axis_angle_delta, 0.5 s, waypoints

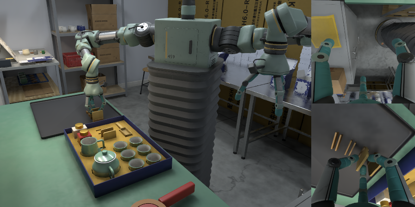R 291 -380 952, 0 0 -100, 52 85 0, 25, tips 0 -21 147, 18 10 146, -18 10 147. L 376 403 1181, 0 0 -100, 0 -100 0, 142, tips 0 82 147, 71 -41 147, -71 -41 147. Base. Camera 1157 428 1456, -82 -43 -38, -47 88 0

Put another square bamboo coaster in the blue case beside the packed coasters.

right position: 0.0 0.0 0.0; gripper: 0.8; thumb: 0.0 1.0 0.0; index: -0.7 -0.4 0.0; middle: 0.9 -0.5 -0.1
left position: 0.0 0.0 0.0
base: 0.0 0.0 0.0
